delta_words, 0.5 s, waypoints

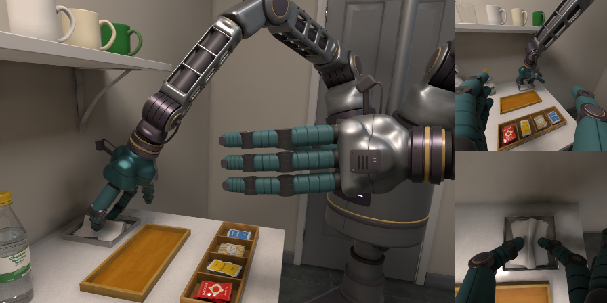R -324 370 772, -48 87 12, 24 1 97, 33, tips 0 -32 232, 37 164 207, 0 29 235, -37 164 207. L 84 121 560, -83 13 54, 55 1 83, 202, tips 0 120 232, 37 -117 234, 0 -117 234, -37 -117 234. Camera 1320, 1 21 98, 100 -4 0

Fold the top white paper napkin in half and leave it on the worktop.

R down 5 tipaway 0 close 1t500501500i500500500m500498500r500500500 L right 0 tipaway 0
